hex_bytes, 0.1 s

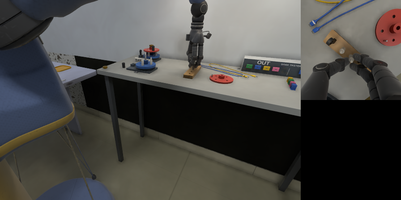R 228 249 858, -1 100 0, 18 0 -98, 2, tips 0 -14 176, 15 14 178, -15 7 176. Base. Camera 1152, -1 48 87, 100 2 0

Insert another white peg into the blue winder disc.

8007FE717800800800FFF8008008008007F3800800800800800800800
